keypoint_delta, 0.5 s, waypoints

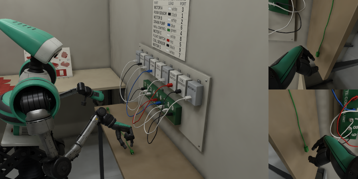R -27 713 1114, 33 77 -54, 84 3 54, 12, tips 14 28 124, 15 66 125, 7 44 74, -10 40 66, -22 39 60. L -241 711 1637, -2 79 61, -100 1 -5, 11, tips 15 -28 125, 15 -66 125, 7 -43 74, -10 -40 66, -21 -39 60. Base. Camera 1522, 0 34 94, 100 -1 0

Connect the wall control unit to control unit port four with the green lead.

R532508522475486478474484461t500500500i500500500m500500500r500500500l500501500 L581513507450480504456481523t500500500i500500500m500500500r500500500l500500500 B500500500
